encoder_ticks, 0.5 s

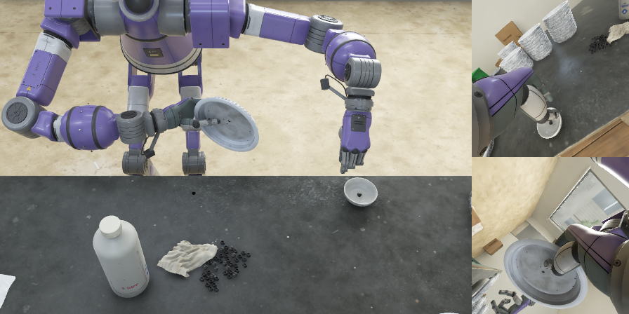R joints 95 25 -82 113 -46 29 9, 350 204 113, 24 97 6, -95 25 -17, 0, tips 17 42 122, 21 56 125, 4 54 124, -12 51 121. L joints 27 78 29 93 85 -67 -8, 503 514 114, 9 -3 -100, -99 9 -9, 11, tips 15 -28 124, 15 -65 125, 6 -43 75, -10 -40 66. Torso joints 260. Camera 1236 244 1003, -65 1 -76, 0 100 1
3133,2327,1120,3338,1522,2375,2154,0,17,42,122,21,56,125,4,54,124,-12,51,121,2351,2932,2375,3107,3017,1282,1958,11,15,-28,124,15,-65,125,6,-43,75,-10,-40,66,260

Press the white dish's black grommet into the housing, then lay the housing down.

3454,2357,904,3391,1295,2274,2323,0,18,81,96,18,21,102,5,41,116,-11,45,118,2365,3002,2246,3000,3066,1373,1931,11,15,-28,124,14,-66,125,6,-43,75,-10,-40,66,259
